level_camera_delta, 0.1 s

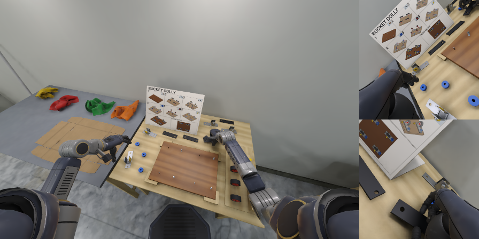R 231 747 455, 0 100 0, -3 0 100, 16, tips 17 25 107, 17 67 108, 6 44 67, -10 42 60, -22 40 54. L -311 599 299, 0 100 0, -43 0 -90, 96, tips 15 12 123, 21 -106 124, 4 -106 125, -13 -107 122, -28 -104 102. Base. Head 0 49. Camera 758, 0 75 66, 100 0 0

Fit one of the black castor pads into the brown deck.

R495484486500488501485t501509496i502489495m500500498r500500499l500500499 L500500499 B500500500 E500500
